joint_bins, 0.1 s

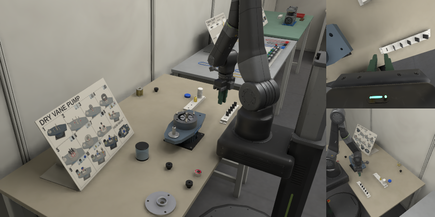R joints 29 27 127 2 26 -13, 260 -180 121, 0 2 -100, -29 -96 -2, 20. Torso joints 525. Base. Camera -133 1116 799, 43 -76 -48, -87 -50 1

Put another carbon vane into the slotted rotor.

137 134 125 128 126 101 46 128 128 128 128
